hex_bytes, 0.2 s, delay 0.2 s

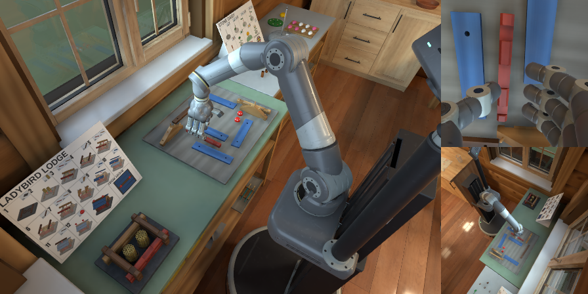R -45 940 919, -1 100 -1, -50 -1 -87, 28, tips 0 -30 176, 30 22 178, 0 22 178, -30 22 178. Base. Camera 1025, 3 75 66, 100 -4 0

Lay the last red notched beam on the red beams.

7FD7F2814800800800DB780080080080080C805800811805800811805800800800
